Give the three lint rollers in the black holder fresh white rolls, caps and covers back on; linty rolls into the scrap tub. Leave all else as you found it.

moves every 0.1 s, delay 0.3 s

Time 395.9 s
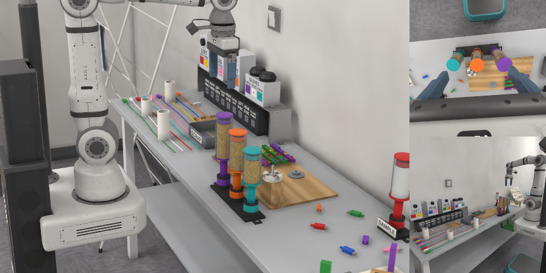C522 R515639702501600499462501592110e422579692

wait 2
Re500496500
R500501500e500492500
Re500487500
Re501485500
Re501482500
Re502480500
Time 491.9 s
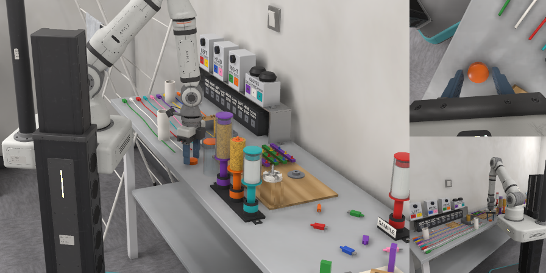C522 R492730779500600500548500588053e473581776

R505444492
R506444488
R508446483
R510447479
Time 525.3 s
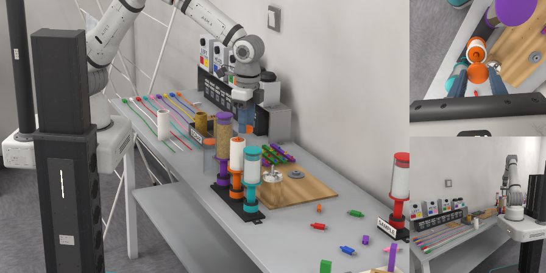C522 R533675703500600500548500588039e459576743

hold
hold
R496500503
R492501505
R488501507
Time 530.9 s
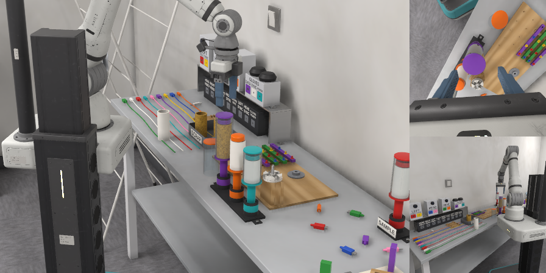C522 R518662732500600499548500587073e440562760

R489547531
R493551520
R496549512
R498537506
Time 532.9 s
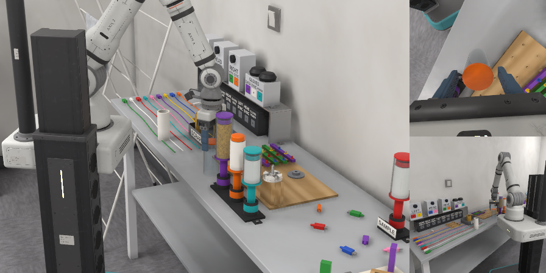C522 R509710757500600500548500588073e460572764

hold
hold
R500499500500500500497
hold
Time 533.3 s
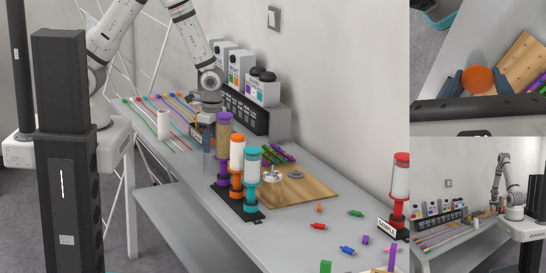C522 R509711757500600500548500588053e462573763

hold
R500500500
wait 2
R500495500
R500488500
R500477500
R500471500
R500474500
R500482500
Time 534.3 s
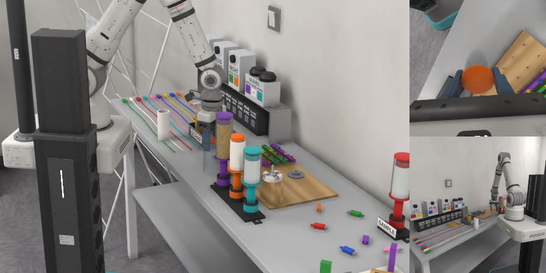C522 R509709757500600500548500588052e461572764

R501491500
hold
hold
hold
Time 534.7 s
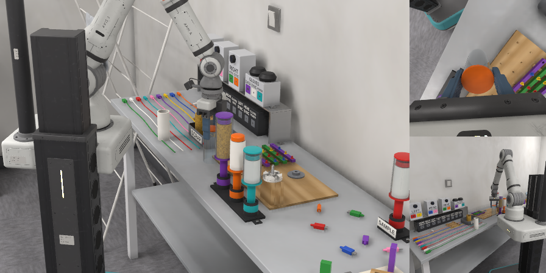C522 R509700757500600500548500588052e453567765

R500493500
R500484500
R500469500
R500457501
R500446500
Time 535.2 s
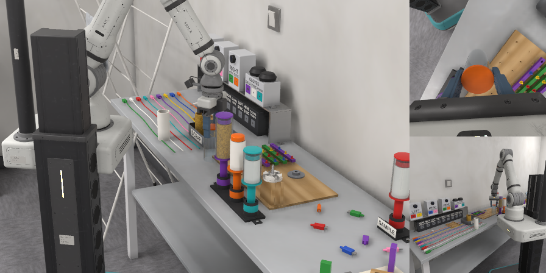C522 R509698757500600500548500587052e452567765

R500441500
R500440500
R502440499
R504442492
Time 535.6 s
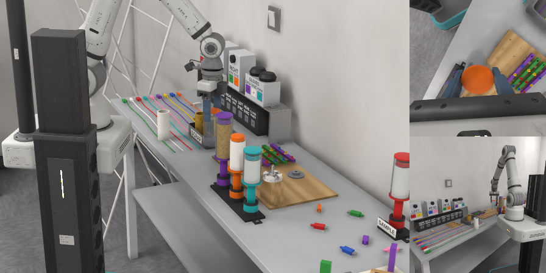C522 R509682758500600500548500587052e440562767

R507445483
R511455469
R515467457
R518482448500500500500
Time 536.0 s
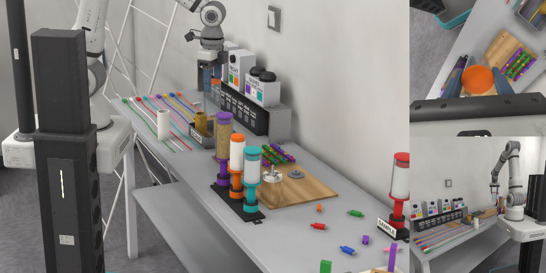C522 R509661757500600500549500587052e427558769

R520492444
R521497442
R520500442
R519507443
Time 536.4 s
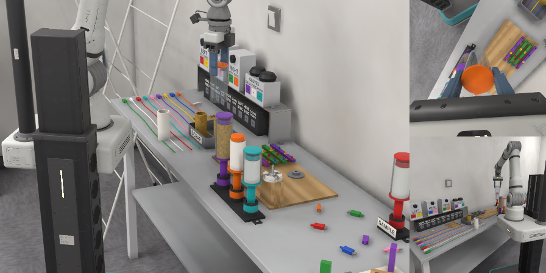C522 R515644741500600500549500587052e429559765

R518515447
R515525459
R510531474
R504528488
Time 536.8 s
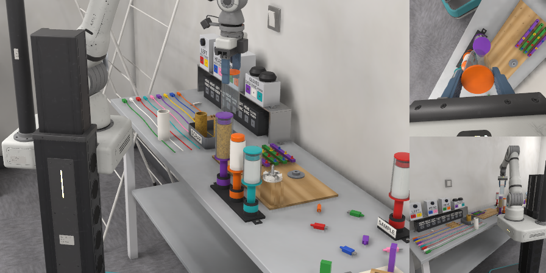C522 R523643718500600500549500587052e441563756

R501521497
R500516500
R499515501
R500513500
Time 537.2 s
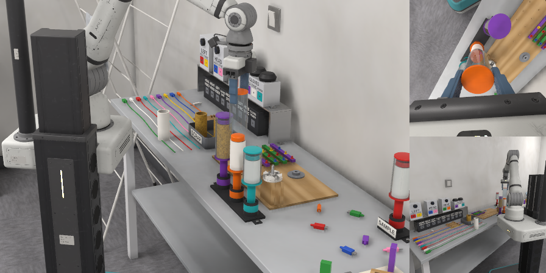C522 R527654706499600500549500587052e450569748

R500511500
R500507500
hold
hold
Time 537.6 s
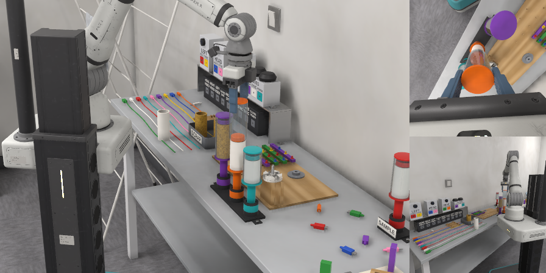C522 R527660706500600500549500587052e451569747

hold
R500506501
R500513501
R500521500
R500525500
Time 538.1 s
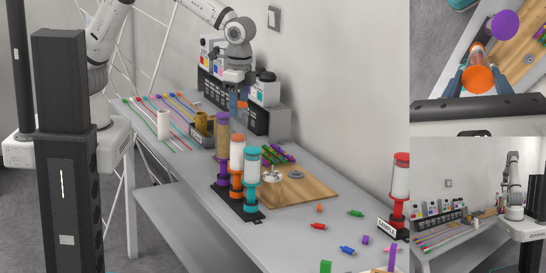C522 R527662706500600500549500587052e452570747

R499528500
R500527500
R500525500
R500522500
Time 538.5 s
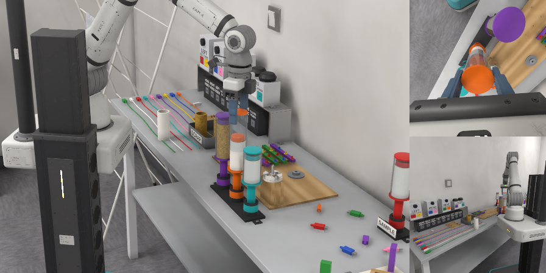C522 R527669706500600500549500587052e454571746

R500517500
R500512501500500500514
R500506500
hold
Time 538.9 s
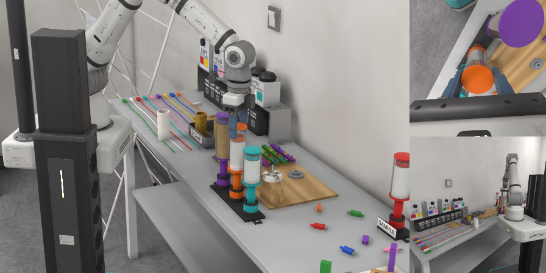C522 R528680706500600500548500587052e457574744

hold
hold
hold
R500493501
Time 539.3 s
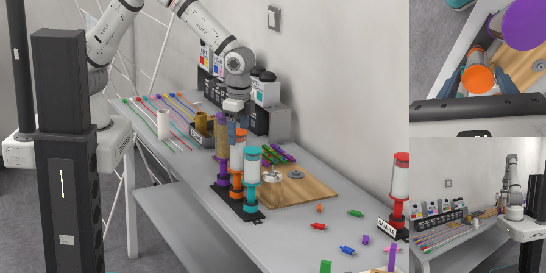C522 R528683706500600500548500587064e459575743

R500485501500500500507
R499471502500499500500
R497462506500497500500
R491459519500495500500
R485464533500494500500
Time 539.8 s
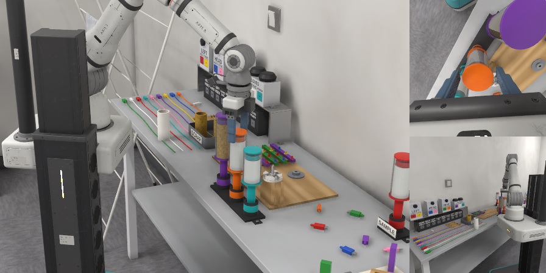C522 R528680706500600500548500587066e457574744

R481474542500494500500
R481484542500494500500
R484493533
R490497522501497500500
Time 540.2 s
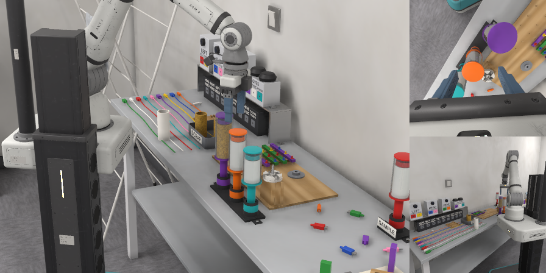C522 R524666713500600500543500590073e449568750

R495499510
hold
hold
hold
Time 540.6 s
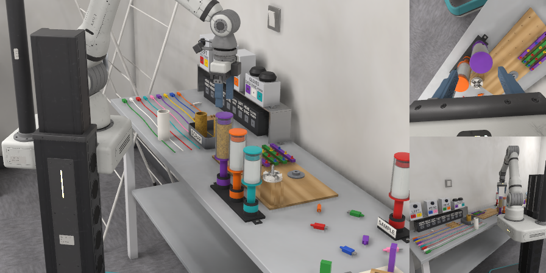C522 R518661726500600500538500593073e440563758

R501504501
R501509501
R502518501
R502525501
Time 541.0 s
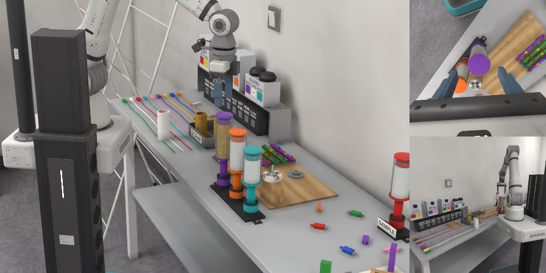C522 R517661727500600500537500593073e440562758

R501529501
R500528501
R500522500
R500515500500500500477
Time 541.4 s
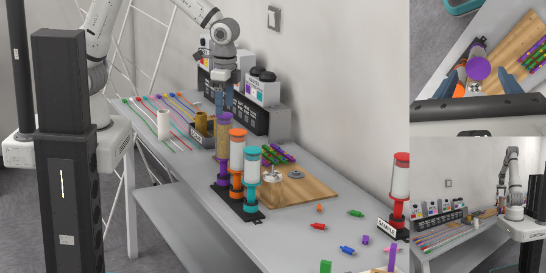C522 R518669728500600500537500593073e443564757

R500507500
R500503500
hold
hold
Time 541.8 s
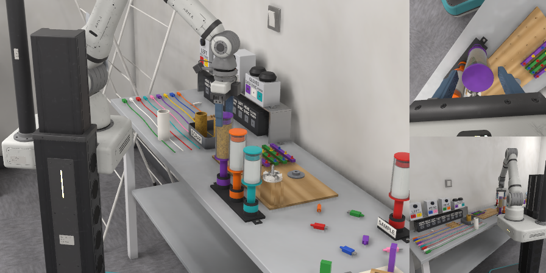C522 R518677728500600500537500593069e447566755

hold
hold
R500500500500500500497
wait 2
R500494500
R500486500
R500472500
R500462500
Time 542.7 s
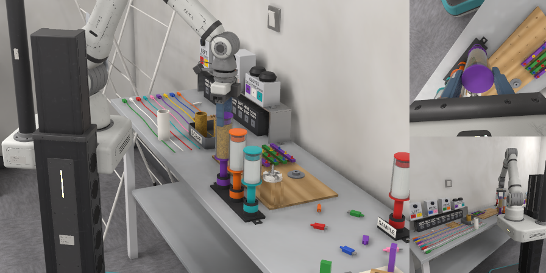C522 R518678728500600500537500593053e447566755

R500455500
R500453500
R500454500
R500457500
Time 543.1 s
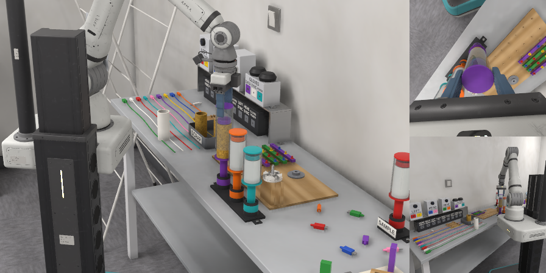C522 R518668728500600500537500593053e443564757

R501467500
R501478500
R500490501
hold
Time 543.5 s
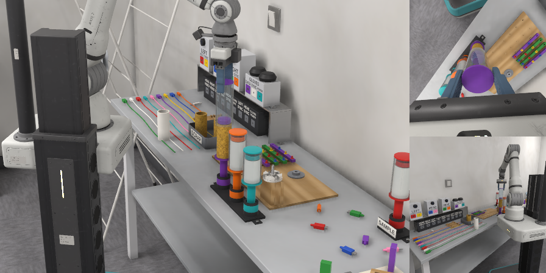C522 R518650728500600500537500593053e436561760

R500500500
hold
hold
R498497505
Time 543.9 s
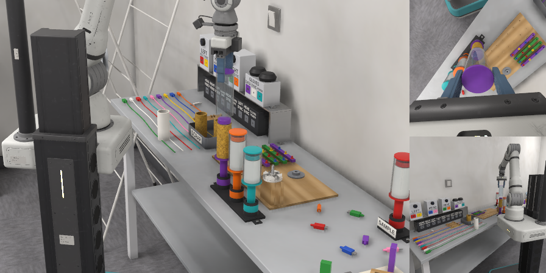C522 R518644728500600500537500593053e435561761

R496494512
R493491525
R490492536
R488503543
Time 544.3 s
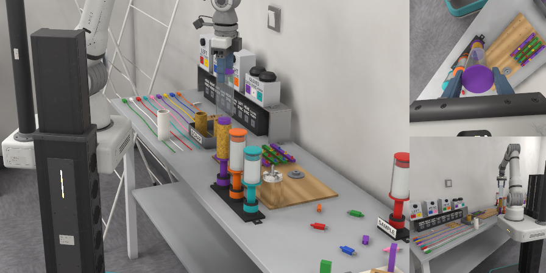C522 R518644728500600500537500593053e435560761

R488517544
R490534537
R492544529
R493551520
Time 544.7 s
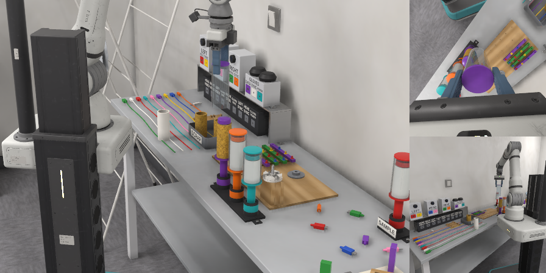C522 R514642741500600500537500593053e428558766

R495554515
R496555511500500500500
R498556508
R498556505
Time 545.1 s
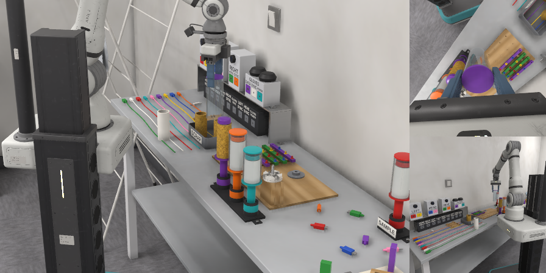C522 R511655752500600500537500593053e429558768

R498556504
R498553503
R499548502
R500537501
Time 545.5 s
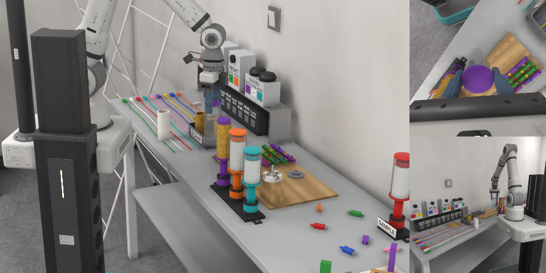C522 R510681756500600500537500593053e440562767

R500526500
R500517500
R500512500500500500514
R500506500
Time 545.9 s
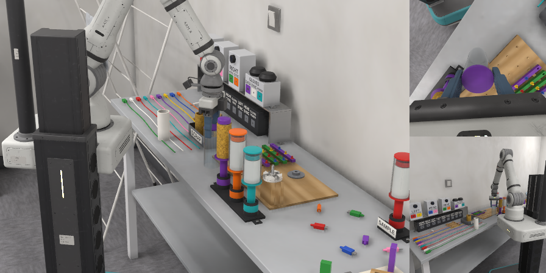C522 R509700757500600500537500593053e454568765

hold
hold
hold
R500500500
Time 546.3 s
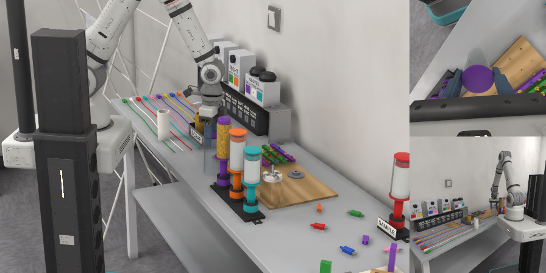C522 R509706757500600500537500593053e458570764

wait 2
R500493500
R500485500500500500494
R500471500
R501459499
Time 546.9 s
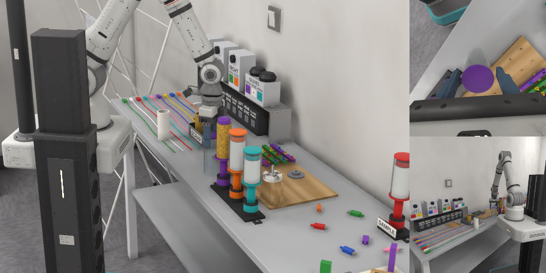C522 R509706757500600500537500593067e458570764

R502448495
R503445491
R505445483
R508449476
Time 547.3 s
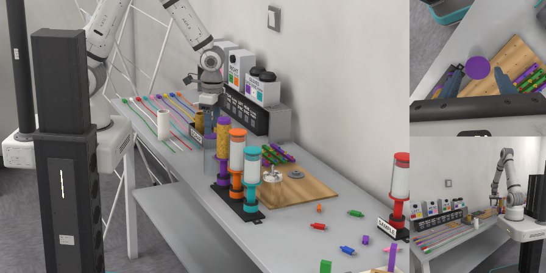C522 R509693757500600500537500593061e450566765

R510457465
R513466457
R514479453
R513489455
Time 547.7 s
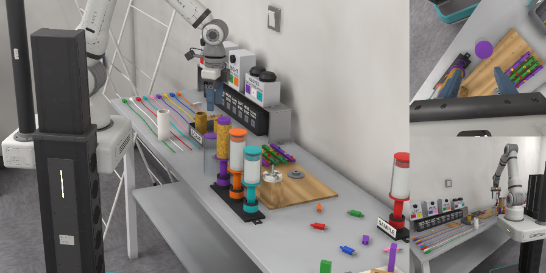C522 R511674751500600500537500593061e437561766

R510496465
R506499477
R503500490
R501501497
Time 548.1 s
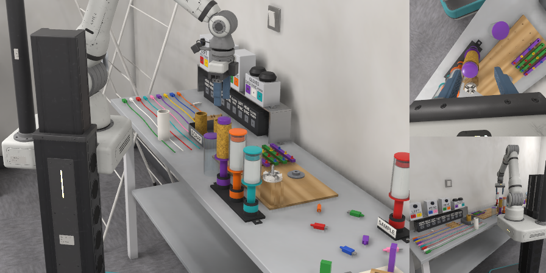C522 R517663732500600500537500593061e439562760

hold
hold
hold
R500505500
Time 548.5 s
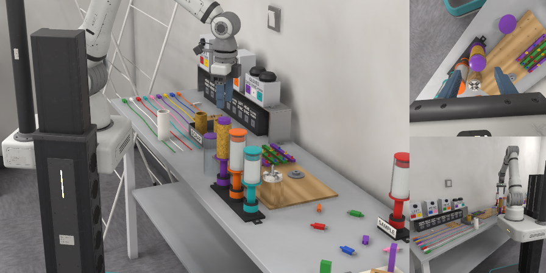C522 R518663728500600500537500593061e441563758

R500512500
R500522500
R500528500
R499526501
R499518500500500500467
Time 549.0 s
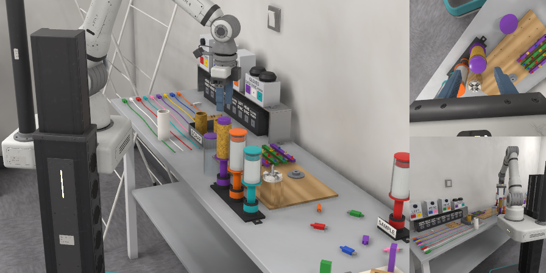C522 R518666728500600500537500593061e442563758

R499509500
R500504500
hold
hold
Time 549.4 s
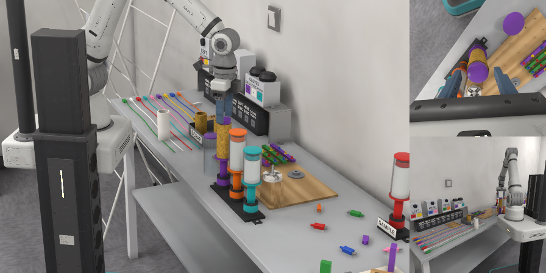C522 R518676728500600500537500593055e446565756

hold
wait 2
R502500504498500501500
R503500507496500501500
R504500509494500502500
